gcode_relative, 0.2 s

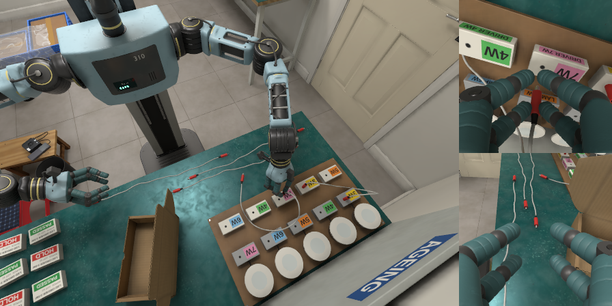R 408 -214 179, 17 87 -46, 98 -12 13, 27, tips 19 -22 131, 19 22 131, -19 22 131, -19 -22 131. L 641 293 103, 36 -3 -93, -25 96 -12, 2, tips 19 9 131, 19 -9 131, -19 -11 132, -19 11 132. Base. Camera 773 24 816, -41 22 -88, 44 90 2

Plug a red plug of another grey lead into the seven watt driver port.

T1 G91 G1 X0.0 Y0.0 Z0.0 A0.0 B0.0 C0.0 S27.4
T2 G91 G1 X0.2 Y0.0 Z-5.2 A0.7 B-0.6 C0.0 S1.4
T2 M100 (ring) 0.0 -1.1 -0.5
